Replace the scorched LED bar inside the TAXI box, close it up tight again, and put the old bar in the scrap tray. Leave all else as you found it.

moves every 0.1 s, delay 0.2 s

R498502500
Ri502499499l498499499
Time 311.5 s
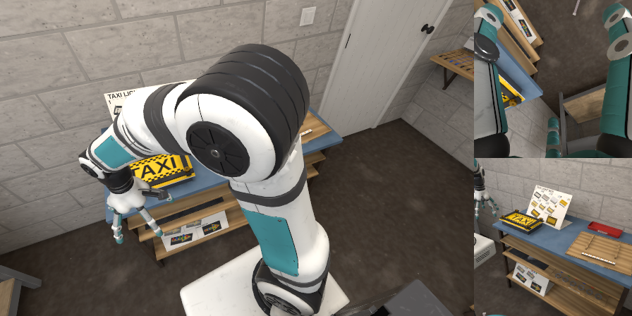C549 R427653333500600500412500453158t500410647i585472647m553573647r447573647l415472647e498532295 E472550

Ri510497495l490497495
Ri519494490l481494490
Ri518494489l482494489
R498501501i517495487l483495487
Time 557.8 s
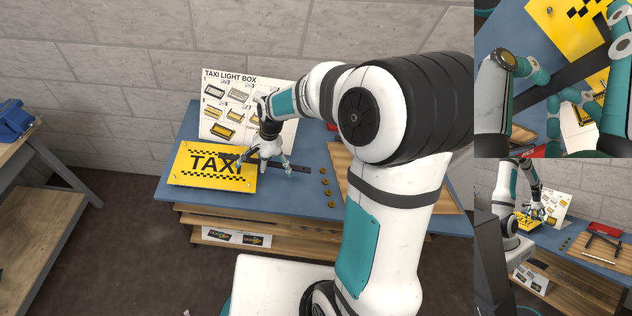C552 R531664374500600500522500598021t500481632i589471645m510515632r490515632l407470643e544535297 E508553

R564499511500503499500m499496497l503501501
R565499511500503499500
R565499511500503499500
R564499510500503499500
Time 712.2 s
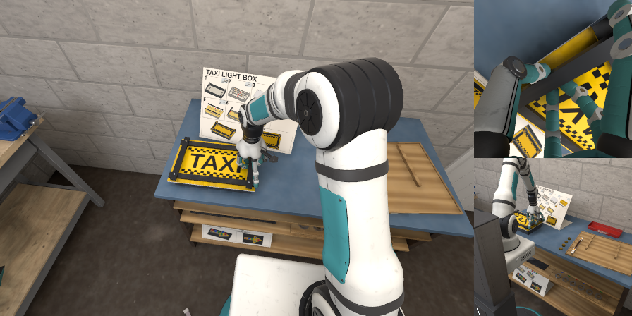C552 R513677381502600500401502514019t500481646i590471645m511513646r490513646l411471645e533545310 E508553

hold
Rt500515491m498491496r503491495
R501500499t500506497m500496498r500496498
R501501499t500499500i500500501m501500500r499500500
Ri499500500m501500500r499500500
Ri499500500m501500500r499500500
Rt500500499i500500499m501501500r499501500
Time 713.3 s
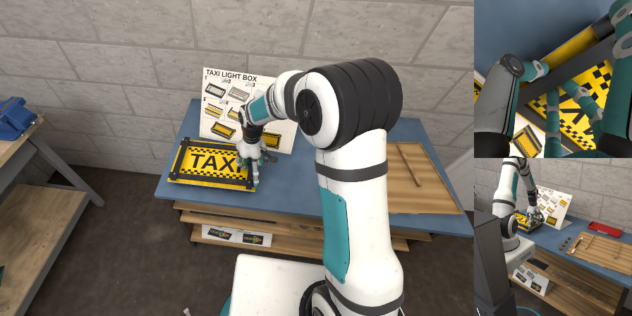C552 R513677381502600500401502514029t500476646i591471644m513517646r487517646l410471645e533545310 E508553

Ri514495490r499502500l486495489
R501492498500501500500i510497492l493498494
R503484497500503500500i507498494l494498494
R511478494501515500500l495499496
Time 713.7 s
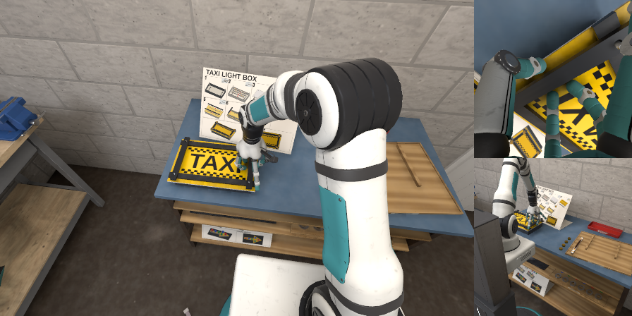C552 R513677381502600500401502515038t500473646i608465633m516521646r484521646l392465633e533545309 E508553

R521476490501529501500l497499497
R531480486501539501500
R538487483500543500500
R542494482500544500500
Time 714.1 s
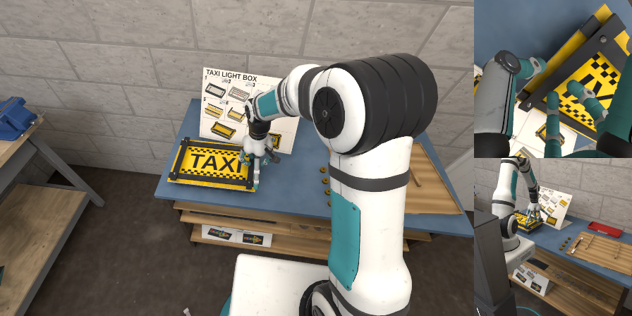C552 R521668378502600501413501550038t500473647i612464629m516522646r484521646l388464629e538539302 E508553

R543498481500545500500
R544499480500545500500
R544499480500545500500
R544499480501544500500
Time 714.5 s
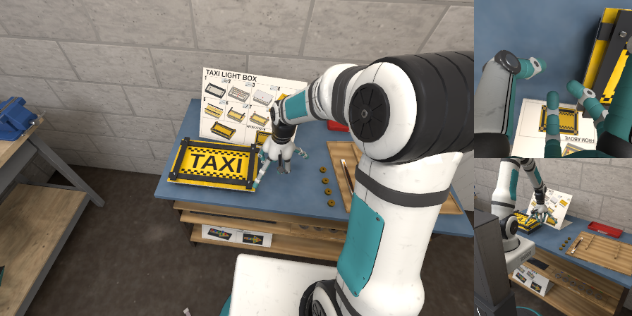C552 R539667370501600500463501593038t500473647i612464629m516522646r484521646l388464629e545535295 E508553

R544500480500544500500
R545499480500545500500
R544500480500545500500
R543501479500545500500
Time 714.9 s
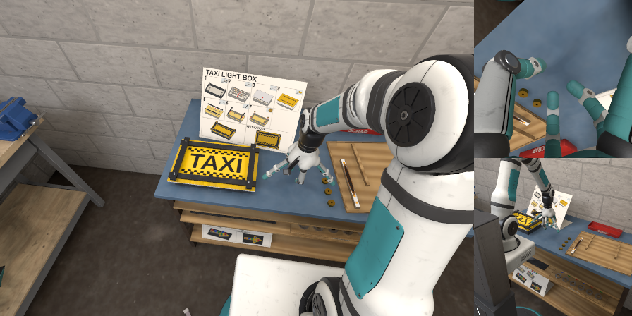C552 R557667361500600500528500596038t500473647i612464629m516522646r484521646l387464629e552532290 E508553

R542503480500544500500
R540509482500544499500
R537516483500544499500
R532522486500542500500
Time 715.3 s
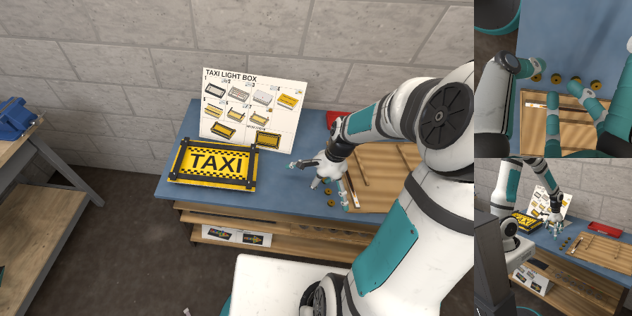C552 R575669353500600500582500558038t500473647i612464629m516522646r484521646l387464629e557531287 E508553

R527525488500539500500
R519521491500529500500
R512514494500519499500
R505507496500510499500
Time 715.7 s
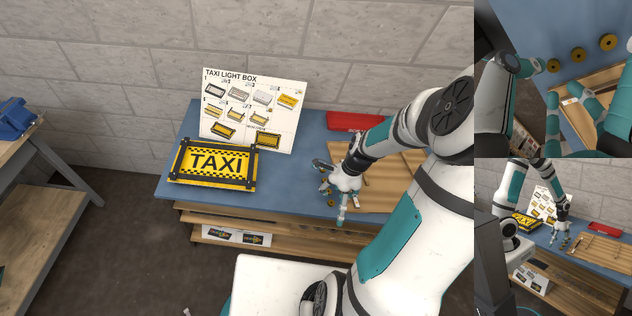C552 R586679348499600500600501506038t500473647i612464629m516522646r484521646l387464629e563534292 E508553

hold
hold
hold
R501499499
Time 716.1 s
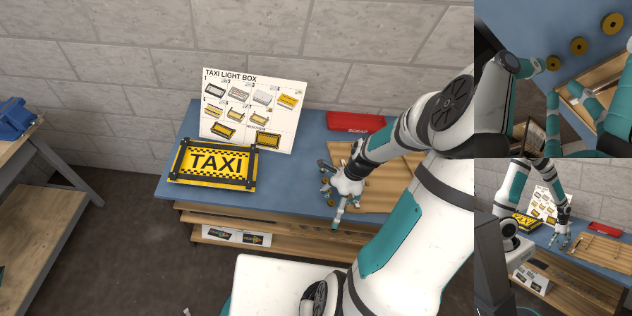C552 R587681348500600500600500497038t500473647i612464629m516522646r484521646l387464629e564535293 E508553

R501500499
R500505499
R500512499
R500517499
R500519499
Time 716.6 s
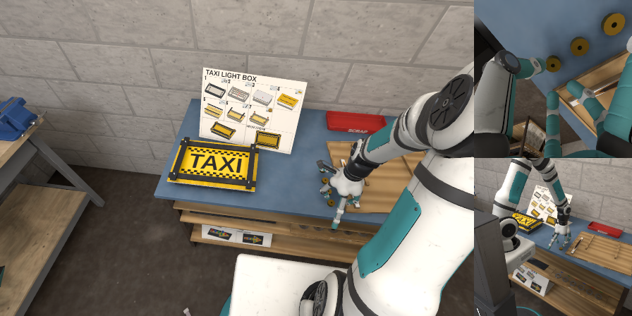C552 R587683348500600500600500497038t500473647i612464629m516522646r484521646l387464629e565536295 E508553

R500516499
R500512499
R501509500
R500507499
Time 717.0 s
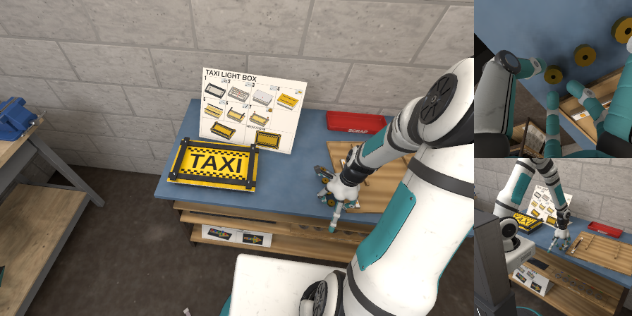C552 R587690348500600500600500497038t500473647i612464629m516522646r484521646l387464629e567540300 E508553

R500504499
hold
hold
Rt500503500m499498500r501498500
Rt500506500m497496500r503495500
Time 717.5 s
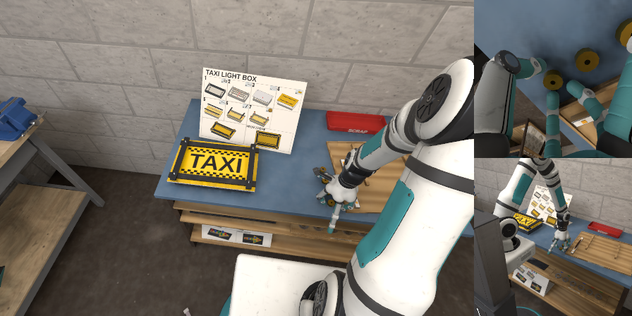C552 R587692348500600500600500497038t500473646i612464629m516522646r484521646l387464629e568541302 E508553

R501500499t500509500m495493500r505493500
Rt500502500m499499500r501499500
Rt500507496i498501502m496495497r504495497l502501502
Rt500513493i495501504m493491494r507491494l504501504
R500497499501499500500i494502505m493491495l506502505
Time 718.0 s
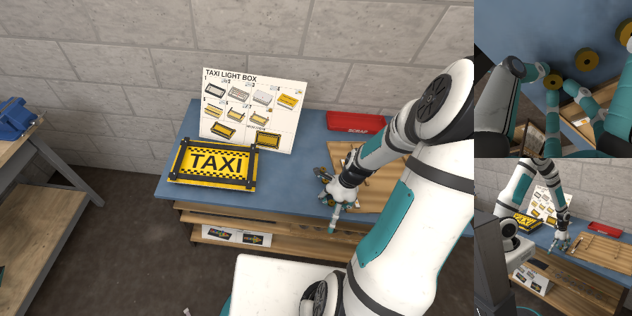C552 R587692348500600500600500497026t500480646i612464629m513517646r487517646l388464629e568541302 E508553

R499491499t500507497i494502505m495494497r505493497l506502505
R495483500500492500500t500507497i494502505l506502505
R487476501500480500500i494502504l506502505
R479470502500468500500t500509496i494502504m495493497l506502504
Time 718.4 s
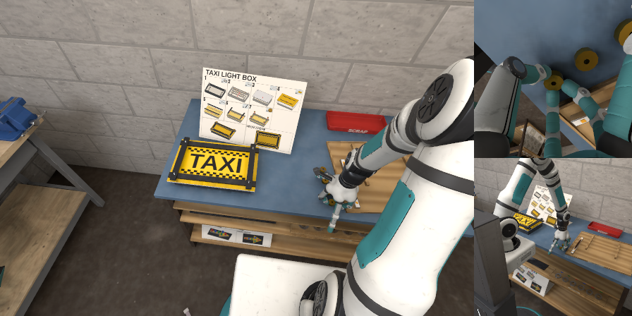C552 R587690348500600501600500499021t500482645i606466635m511516645r489515645l394466634e567539299 E508553

R474466502500460500500t500510495i494502504m495492496r506492495l506502504
R471465503500456500500t500512494i494502504m494491495r507491494l507502504
R468467504500454500500t500512493i494502504m493491494r508491494l507502504
R466473504500455500500i494502504l507502504
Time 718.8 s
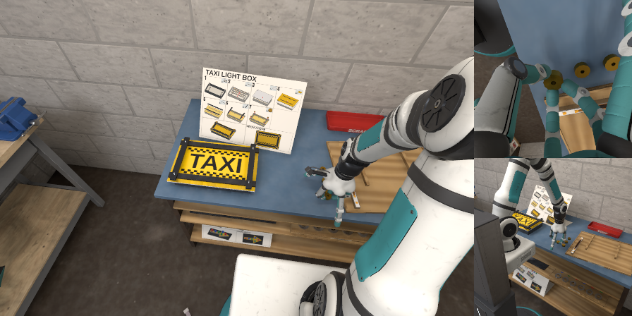C552 R578677349500600501588500547021t500482645i599468640m511515646r489515646l401468640e558532289 E508553

R465480504500458500500i493502503l507502503
R466487505500462500500
R469493504500467500500
R472496503499471501500
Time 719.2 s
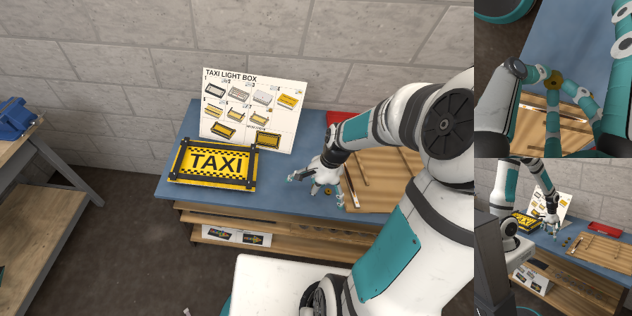C552 R563667351501600501541499591021t500483645i591471644m511515646r489515646l410470644e552529282 E508553

R474498503499473501500
R474499503500474501500
R474499503500475501500
R474498503500475500500
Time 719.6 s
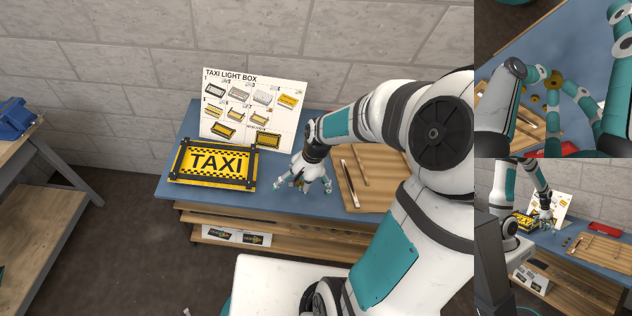C552 R551666353500600500499500600021t500483645i589471645m511515646r489515646l411471645e549530283 E508553

R474498504501474500500
R474499503501474501500
R474499503500474501500
R474499503500474500500
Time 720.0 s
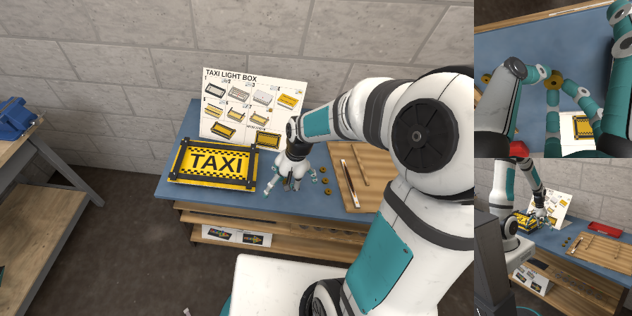C552 R539665355501600501461500592021t500483645i589471645m511515646r489515646l411471645e546530284 E508553

R474498503500475500500
R474498502500475500500
R474498503500474501500
R474499503500474501500
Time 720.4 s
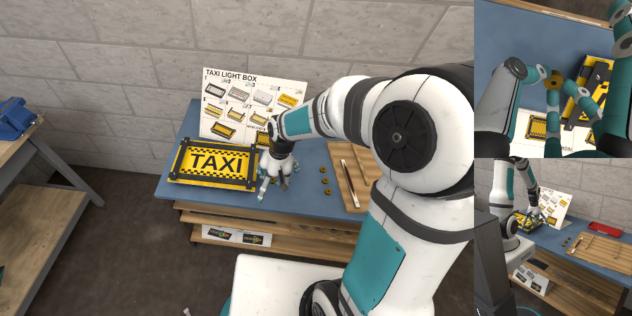C552 R527665357501600500430500571021t500483645i589471645m511515646r489515646l411471645e542531286 E508553

R474499503500474500500
R474498503500474500500
R474498502500474501500
R474498503500475501500
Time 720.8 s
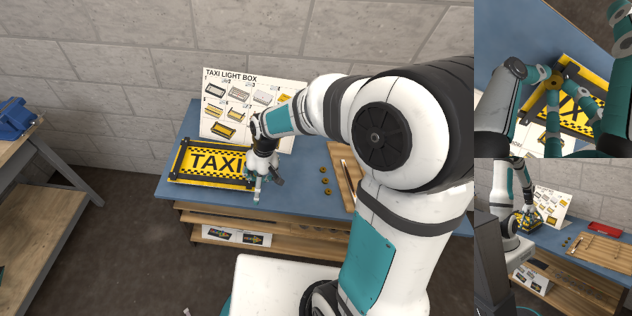C552 R516665359501600500408500539021t500483645i589471645m511515646r489515646l411471645e538532289 E508553

R474499503500475500500
R474499503500474500500
R474498503500474501500
R474498502500474501500
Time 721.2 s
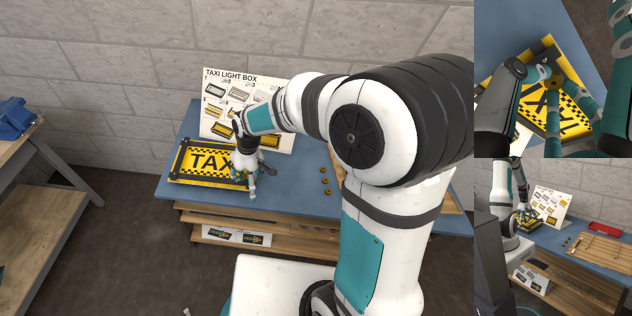C552 R504665361501600500400501501021t500483645i589471645m511515646r489515646l411471645e534534291 E508553

R474498503500474500500
R474498503501475500500
R474499503501475500500
R474498503500474501500
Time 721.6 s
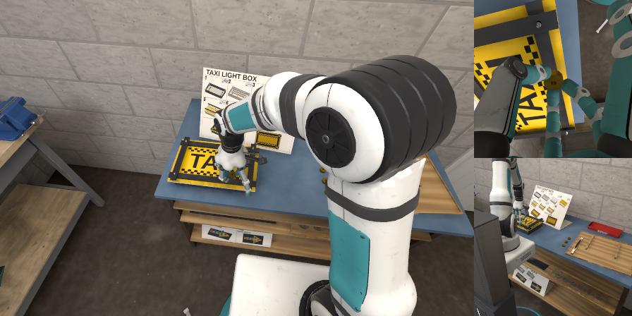C552 R493664362501600500407501463021t500483645i589471645m511515646r489515646l411471645e529536294 E508553

R474498503500474501500
R474498503500474501500
R474499502500474500500
R473498502500475500500
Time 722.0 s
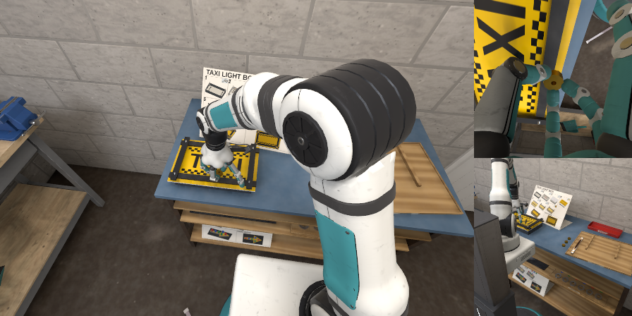C552 R481664364500600500428500431021t500483645i589471645m511515646r489515646l411471645e524539296 E508553

R474498503500475500500
R474498503500474501500t500511494i500500501m492490493
R474499503501474501500
R474499503501474500500
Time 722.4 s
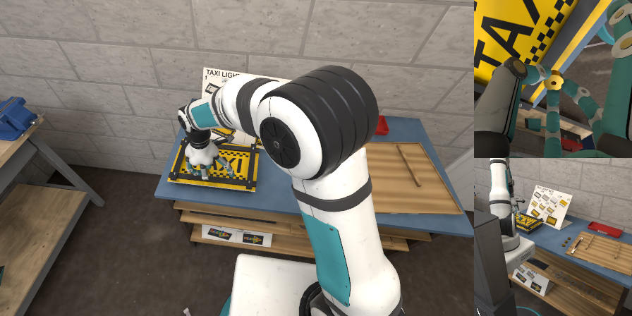C552 R470664366501600500459500409021t500483645i589471645m511515646r489515646l411471645e518543299 E508553

R474498503500474500500
R474498502500474500500
R474498503500475501500
R474498503500475501500
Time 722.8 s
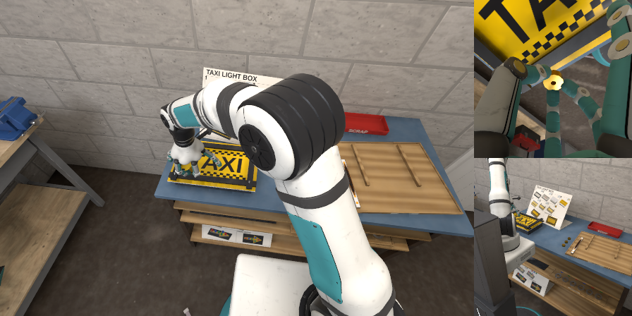C552 R458664368500600500497500400021t500483645i589471645m511515645r489515646l411471645e512547301 E508553

R474498503500474500500
R476498502501476500500
R481498501501481501500
R488499501500487501500
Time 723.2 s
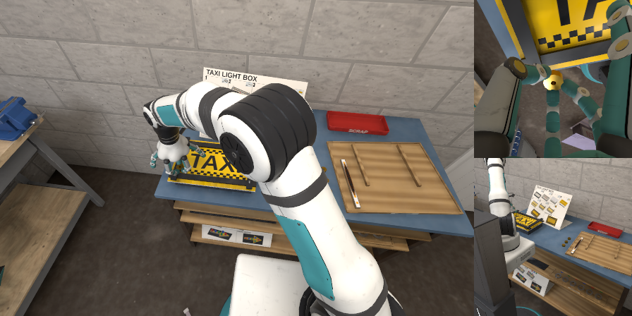C552 R446663370500600500535500406021t500483645i589471645m511515645r489515646l411471645e506552303 E508553

R495498500
R499499499
hold
hold
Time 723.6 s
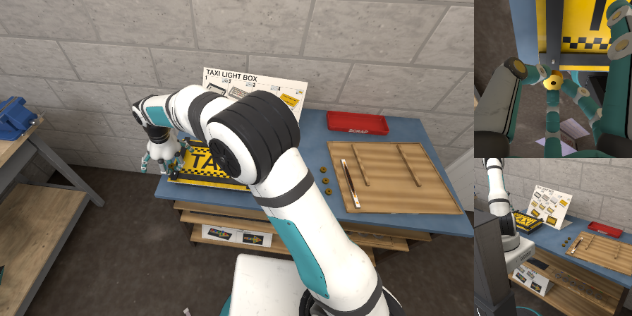C552 R442663370500600500549500413021t500483645i589471645m511515645r489515646l411471645e505554304 E508553

R501506499
R501514500
R501519501
R501518501
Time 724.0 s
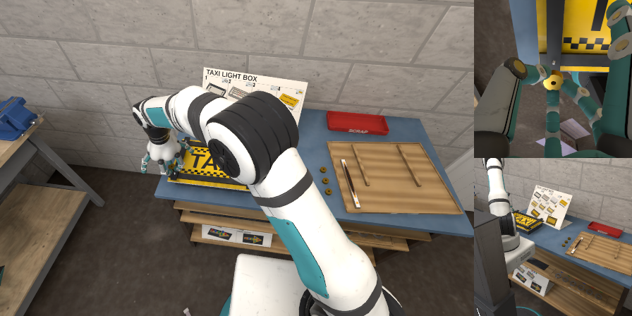C552 R442667370500600500549500413021t500483645i589471645m511515645r489515646l411471645e504555305 E508553

R501513499500500499500
R501507499
R501504499
R501503499
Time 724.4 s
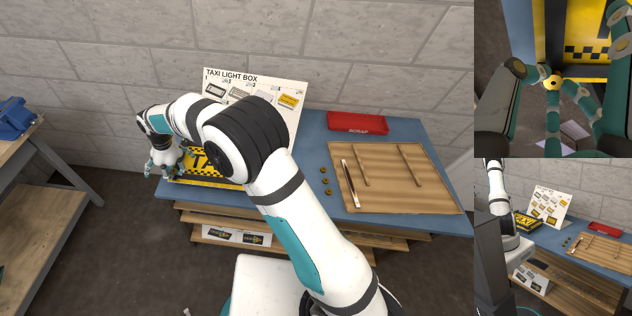C552 R442673371501600500549500413021t500482645i589471645m511515645r489515645l411471645e502558307 E508553

R501501498
hold
hold
R501501498500507500500
R501501498500518500500
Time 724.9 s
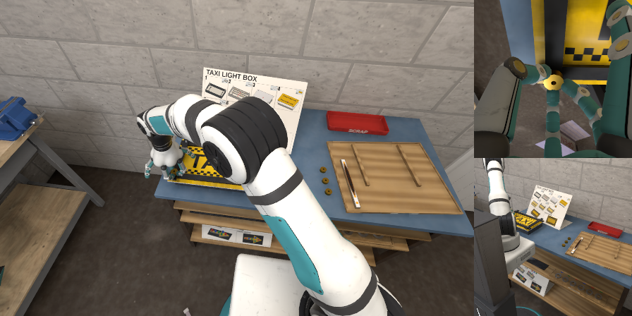C552 R442674371501600500549500413020t500482645i589471645m511515645r489515645l411471645e502559307 E508553

R501501498500533500500
R501501498500545500500
R501501498500551500500
R501501498500553500500
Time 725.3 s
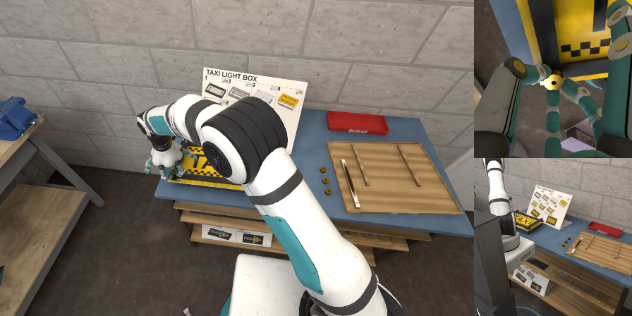C552 R442674371500600500517500401020t500482645i589471645m512515645r490515645l411471645e502559307 E508553

R501501498500553500500
R501501498500553500500
R501501498500553500500
R501501497500553500500m492492494r506492495
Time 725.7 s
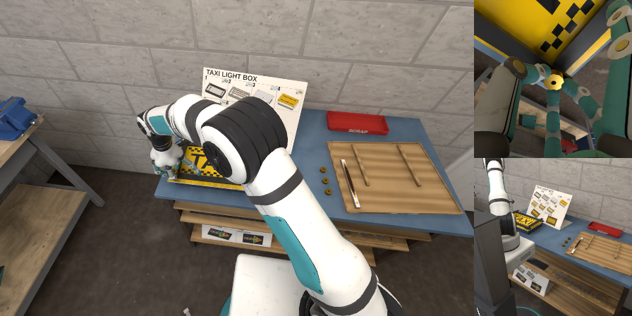C552 R442674371500600500443500418020t500482645i589471645m512514645r490514645l411471645e502559307 E508553

R501501497500553500500
R501501497500553500500
R501501498500552500500
R501501498500552500500
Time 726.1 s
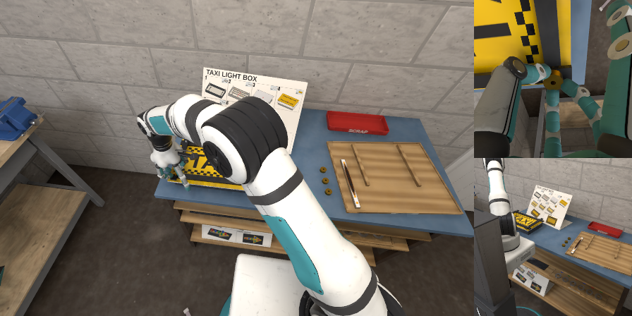C552 R442674371500600500402500481020t500482646i589471645m511514645r489514645l411471645e502559307 E508553

R500501498500553501500
R500501497500553501500
R500501498500553500500
R500501498500553500500
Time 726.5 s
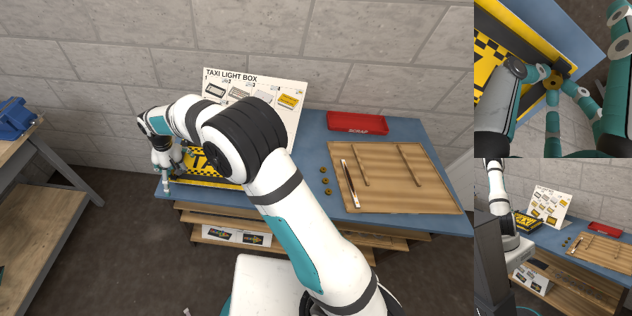C552 R442674371500600501416500555020t500482646i589471645m511515645r489514645l411471645e502558307 E508553

R500500498500553500500
R500500498500553501500m494492495
R500501498500553501500
R500501498500553500500
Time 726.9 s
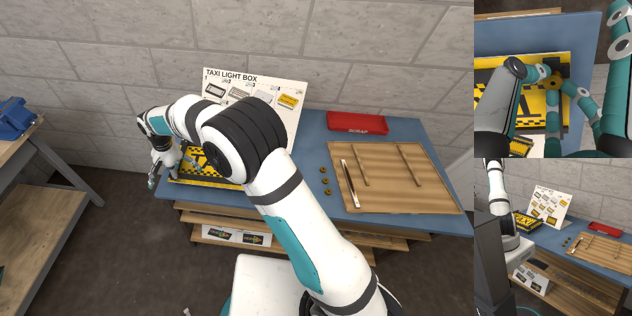C552 R442674371501600500478500598020t500482645i589471645m510515645r488514645l411471645e502559307 E508553

R500501498500553500500
R500500498500552500500
R500500498501552501500
R500501498501553501500
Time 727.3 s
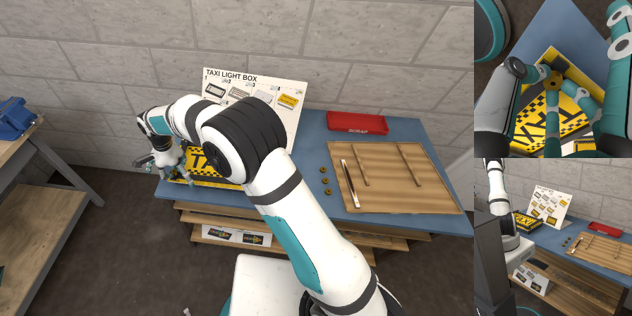C552 R442674371501600500553500585021t500483645i589471645m510515645r488515645l411471645e502559307 E508553

R500501498500553500500
R500501499500553500500
R501500499500553500500
R501500498500553501500
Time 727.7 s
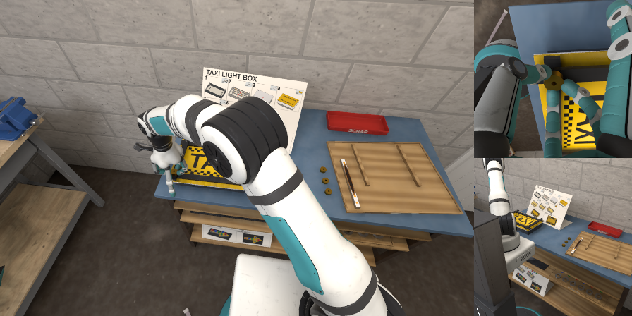C552 R442674371501600500597499524021t500483645i589471645m511515645r489515645l411471645e502559307 E508553

R501501499500553500500
R501501499500539500500
R501501498501518500500
R501500498501505500500
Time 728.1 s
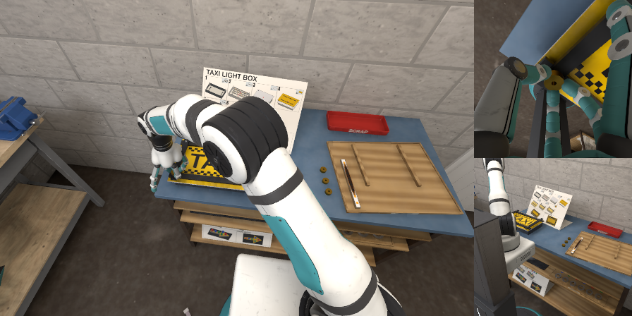C552 R442674371500600500587500451021t500483645i589471645m512515645r489515645l411471645e502559307 E508553

R501500498500501500500
hold
R501500499500499500500t500505498m496496498r503496498
R502499499500497500500t500499500m500500501r500499500
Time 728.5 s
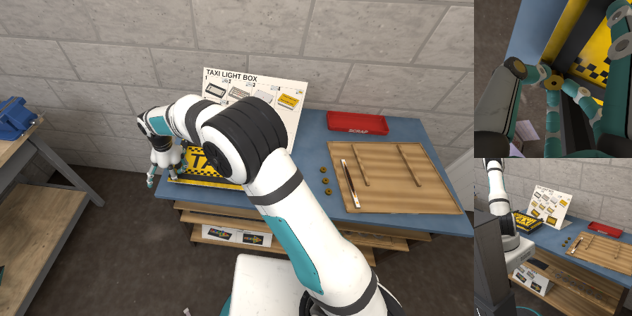C552 R442674371500600500583500444021t500483645i589471645m512515645r489515645l411471645e502559307 E508553

R502499499500483500500m500501500r500501500
R502499499500463500500m501501500r500501500
R501499499500450500500t500500499m501501499r500501499
R501498498500447500500t500499500i503499499r499501500l497499499
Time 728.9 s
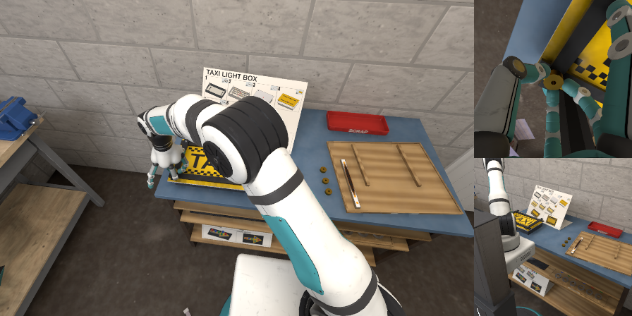C552 R442674371500600500591500459024t500481646i589471645m512516646r488516646l411471645e502558307 E508553

R501498498500447500500t500499500
R501499499500447500500
R501499499500446500500
R501499499500446500500t500499500i506498496m500500501l494498497
